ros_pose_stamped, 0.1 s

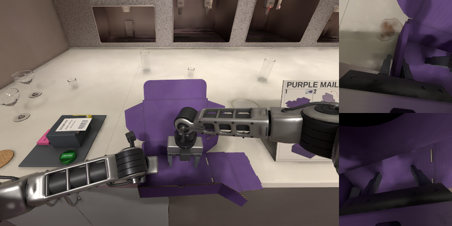R 458 -56 15, 1 0 -100, -5 -100 0, 80. L 436 85 22, 50 2 -87, 6 -100 2, 24. Base. Head -1 38. Camera 122 -1 511, 79 -1 -62, -2 -100 0
right_pose: {position: {x: 0.4582, y: -0.0558, z: 0.0148}, orientation: {x: -1.000, y: 0.024, z: -0.004, w: 0.000}}
right_gripper: {position: 0.0802}
left_pose: {position: {x: 0.4362, y: 0.0849, z: 0.0224}, orientation: {x: 0.966, y: 0.031, z: 0.256, w: 0.000}}
left_gripper: {position: 0.0240}
base: {forward: 0.0000, left: 0.0000, turn_left: 0.000}
head: {pan: -0.016, tilt: 0.667}

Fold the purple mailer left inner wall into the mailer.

right_pose: {position: {x: 0.4552, y: -0.0570, z: -0.0012}, orientation: {x: -1.000, y: 0.018, z: 0.002, w: 0.004}}
right_gripper: {position: 0.0801}
left_pose: {position: {x: 0.4367, y: 0.0863, z: 0.0100}, orientation: {x: 0.964, y: 0.032, z: 0.262, w: -0.007}}
